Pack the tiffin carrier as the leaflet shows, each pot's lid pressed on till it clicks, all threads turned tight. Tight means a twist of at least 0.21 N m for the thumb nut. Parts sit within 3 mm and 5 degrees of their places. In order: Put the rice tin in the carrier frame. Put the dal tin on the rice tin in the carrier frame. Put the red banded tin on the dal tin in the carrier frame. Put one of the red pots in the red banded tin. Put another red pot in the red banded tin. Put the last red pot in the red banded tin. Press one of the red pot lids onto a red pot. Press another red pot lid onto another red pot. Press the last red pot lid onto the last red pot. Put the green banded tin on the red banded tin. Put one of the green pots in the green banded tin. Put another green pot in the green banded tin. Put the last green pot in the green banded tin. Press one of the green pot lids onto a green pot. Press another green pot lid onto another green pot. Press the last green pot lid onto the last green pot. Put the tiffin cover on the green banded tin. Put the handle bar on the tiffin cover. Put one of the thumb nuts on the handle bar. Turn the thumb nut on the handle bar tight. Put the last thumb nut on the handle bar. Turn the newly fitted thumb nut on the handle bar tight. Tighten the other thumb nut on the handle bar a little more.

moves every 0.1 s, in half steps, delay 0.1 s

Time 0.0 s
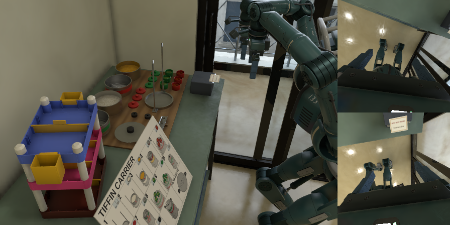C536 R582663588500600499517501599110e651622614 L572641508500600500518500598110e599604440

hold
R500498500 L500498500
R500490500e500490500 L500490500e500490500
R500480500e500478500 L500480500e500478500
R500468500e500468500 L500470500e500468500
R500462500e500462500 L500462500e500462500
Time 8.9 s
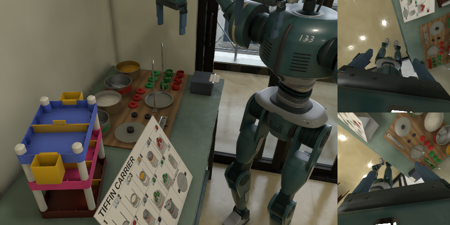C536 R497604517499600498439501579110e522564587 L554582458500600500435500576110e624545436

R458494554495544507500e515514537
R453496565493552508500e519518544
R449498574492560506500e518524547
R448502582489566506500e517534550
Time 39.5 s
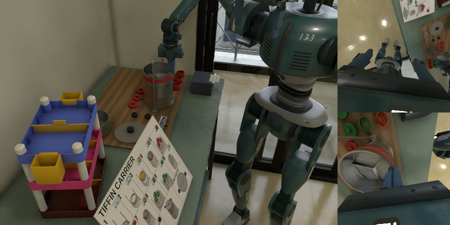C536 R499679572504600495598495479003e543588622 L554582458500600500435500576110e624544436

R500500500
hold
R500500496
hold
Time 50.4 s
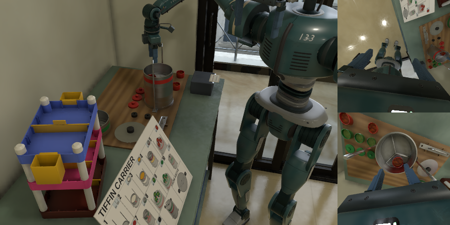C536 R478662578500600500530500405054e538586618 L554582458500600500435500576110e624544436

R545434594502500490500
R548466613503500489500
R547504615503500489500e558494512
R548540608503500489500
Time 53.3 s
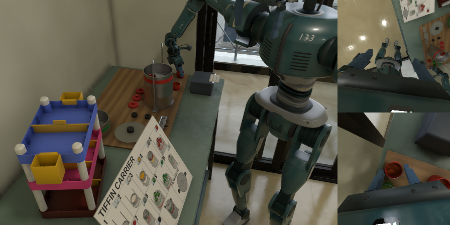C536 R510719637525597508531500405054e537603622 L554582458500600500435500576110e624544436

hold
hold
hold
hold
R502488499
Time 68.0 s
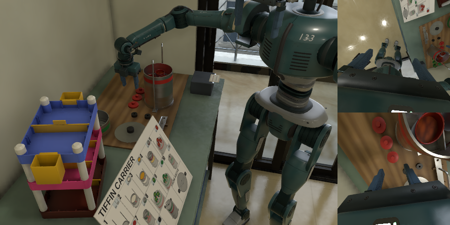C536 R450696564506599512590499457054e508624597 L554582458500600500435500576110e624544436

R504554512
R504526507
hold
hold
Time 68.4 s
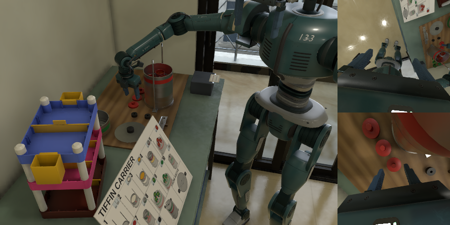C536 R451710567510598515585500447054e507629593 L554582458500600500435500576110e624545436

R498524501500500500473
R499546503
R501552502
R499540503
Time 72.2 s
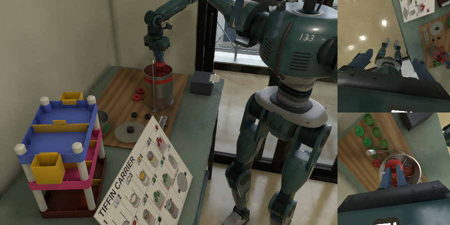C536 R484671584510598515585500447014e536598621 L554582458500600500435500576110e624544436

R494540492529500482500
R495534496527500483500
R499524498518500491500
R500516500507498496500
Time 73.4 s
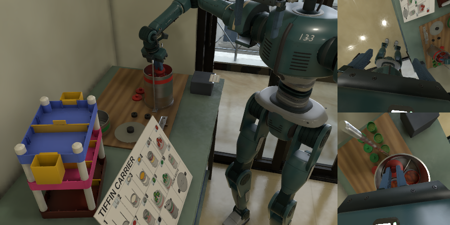C536 R484681584519594530585500447014e525605615 L554582458500600500435500576110e624544436

R502504504478502514500
R504502503481500512500
R500502500489500508500
R497504499
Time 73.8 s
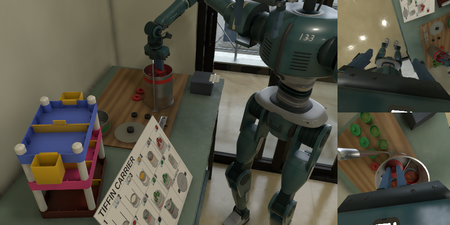C536 R484682585510598516585500447014e532599619 L554582458500600500435500576110e624544436

R497512499498500501500
R500522500
R501524502
R501524502
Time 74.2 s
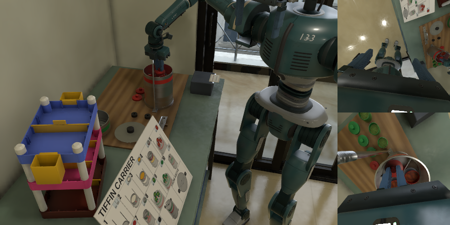C536 R484683584508598515585501447014e533599620 L555582458500600500435500576110e624544436

R500514500
R500504500
R500502500
hold
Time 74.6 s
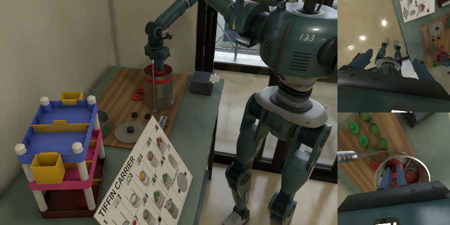C536 R484683584509598515585500447014e533599620 L554582458500600500435500576110e624545436

hold
hold
R500502500500500500514
hold
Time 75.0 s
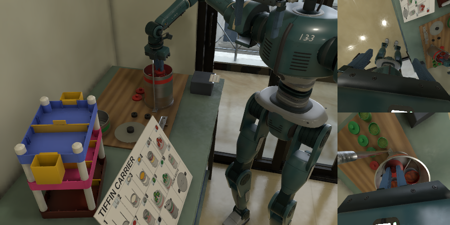C536 R484683584509598515585500447014e533599620 L554582458500600500435500576110e624545436

hold
hold
R500496500
R498476501
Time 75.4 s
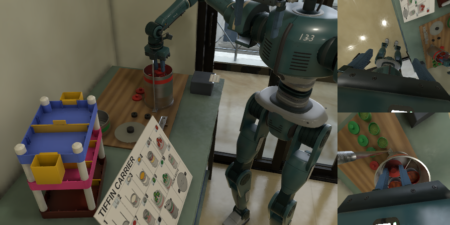C536 R484683584509598515585501447028e533599620 L554582458500600500435500576110e624544436

R492454506
R471448522498498501500e510502506
R445454538495496503500
R420476551484488508500
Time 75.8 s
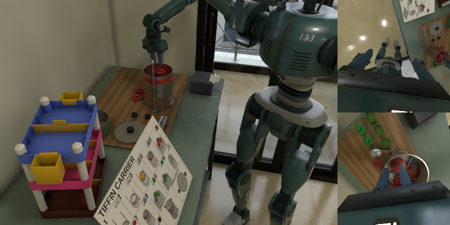C536 R480674587508599514585501448028e535598621 L555582458500600500435500576110e624544436

R413498554472480515500
R425530546466474518500
R445560533465474516500
R464584517464474514500
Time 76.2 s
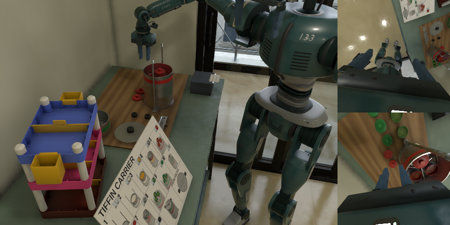C536 R464676597498600494592500461028e535600621 L554582458500600500435500576110e624544436

R476598506464474514500
R482610500470478511500
R486614498477482508500
R487596498487490505500
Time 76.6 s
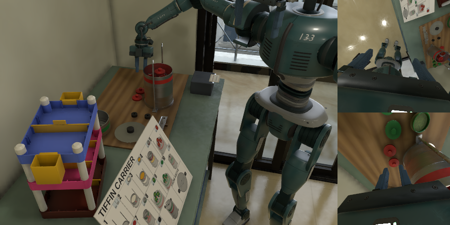C536 R458697598493595470597499476028e529607618 L554582458500600500435500576110e624544436

R491568500
R496536500501500502500
hold
hold
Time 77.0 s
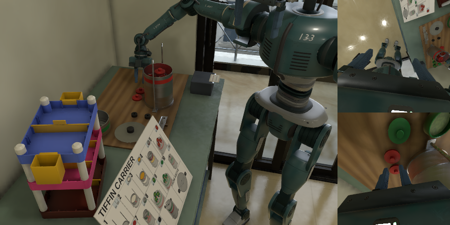C536 R457709597493594466598500479028e521613613 L554582458500600500435500576110e624544436

hold
R501524502
R499546503
R498550501
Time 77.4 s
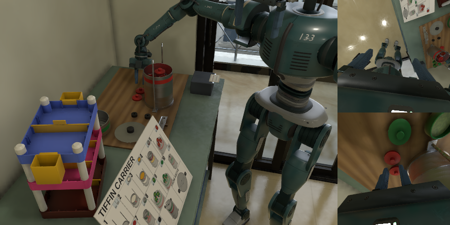C536 R457713598493594466598500479028e521613612 L555582458500600500435500576110e624544436

R498538501
R501522502
R501508502
hold
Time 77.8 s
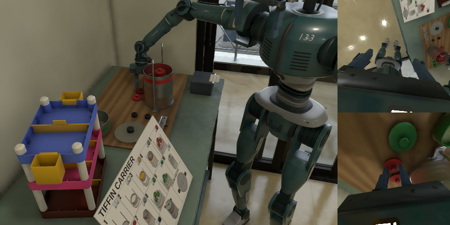C536 R457720598493594466598500479028e516618608 L554582458500600500435500576110e624544436

hold
hold
R500500500500500500471
R500500500
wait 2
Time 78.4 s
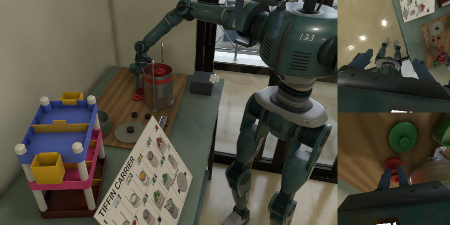C536 R457719598493594466598500479016e516618608 L554582458500600500435500576110e624544436

hold
hold
R500496500
R500476500
R502450499
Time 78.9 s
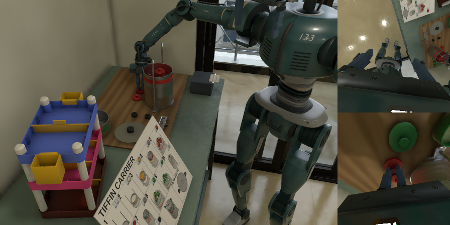C536 R457719598493594466598500479014e516617608 L554582458500600500435500576110e624544436

R502416499500508500500
R500390496500516500500e559458548
R497376495500522500500e564462545
R497374490497526499500e560468536
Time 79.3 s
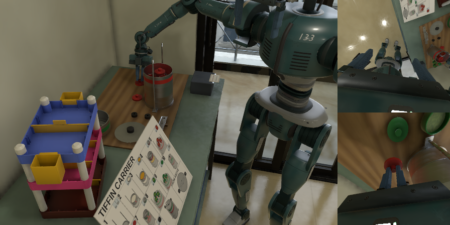C536 R457703598491594467597501474014e525610616 L554582458500600500435500576110e624544436

R500376479497530499500
R508384464500530500500
R526398446500530500500
R546418433499530498500
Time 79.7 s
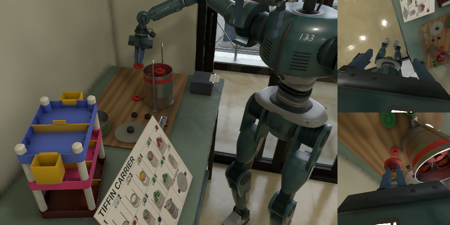C536 R457677594484594470589501455014e537603622 L554582458500600500435500576110e624544436

R567450426497528499500e555464514
R584480427498526501500e558468512
R595508432498520501500
R596526438499514498500
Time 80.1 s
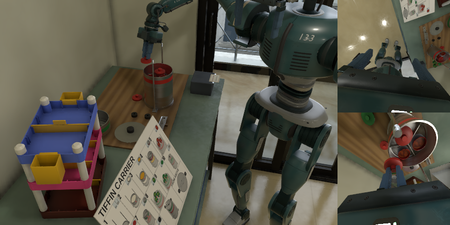C536 R470665580478594474579501438014e549595625 L554582458500600500435500576110e624545436

R580530454
R556526468
R528514485497500499500
R511506494
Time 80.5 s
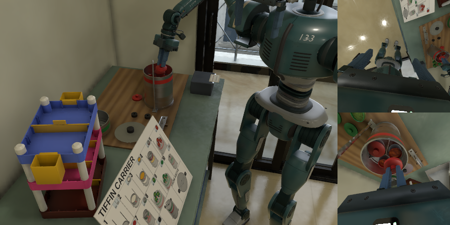C536 R487670570477594475575501433014e555589625 L554582458500600500435500576110e624545436

hold
hold
R496516497511500490500
R495530494520500483500
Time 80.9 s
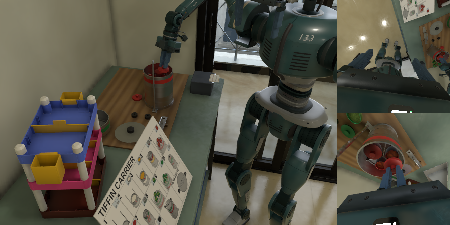C536 R488671569477594474575500433014e556589626 L554582458500600500435500576110e624545436

R494536492525500478500
R495534494525500478500
R499526498516500487500
R500516500
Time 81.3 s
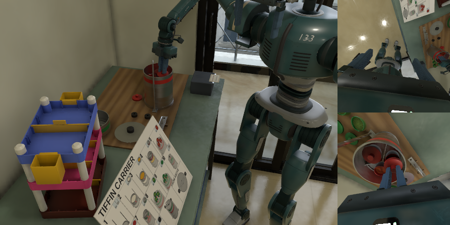C536 R487678568491599490575500433014e541592622 L554582458500600500435500576110e624545436

R501508502
R501506502500500500500
R504504503
R505502504
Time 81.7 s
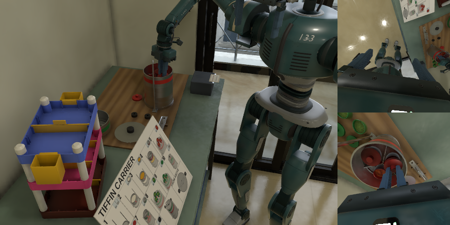C536 R487680568492599492575501433014e539593621 L554582458500600500435500576110e624545436

R505502506495500503500
R505502504490500507500e523496509
R505504504485500515500
R504504503482500518500
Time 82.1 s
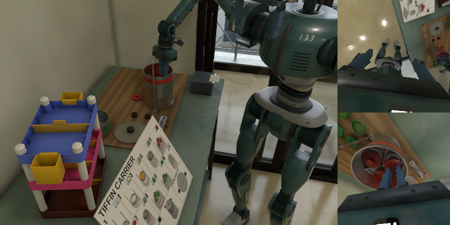C536 R488681569490599489574500433014e542592622 L554582458500600500435500576110e624545436

R505504504482500516500
R504504503484500513500
R499502498489500508500
R497502495494500505500
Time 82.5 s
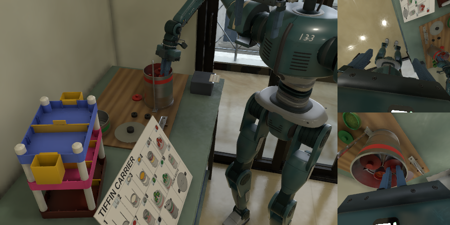C536 R489682570479595477574500433014e549589624 L554582458500600500435500576110e624544436

R497512495
R501522497
R502526499
R502526499
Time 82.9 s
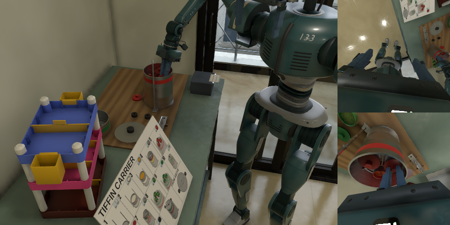C536 R489682569476594474574501433014e549590624 L555582458500600500435500576110e624544436

R502516499
R502506499
R502504499
hold
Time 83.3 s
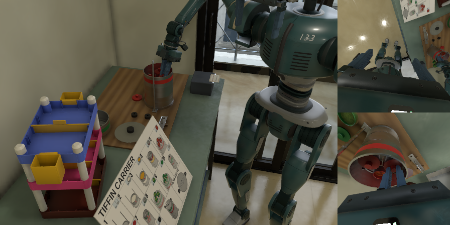C536 R489682569476593474574501433014e550589624 L555582458500600500435500576110e624545436

hold
R502504499
R500500500500500500500
hold
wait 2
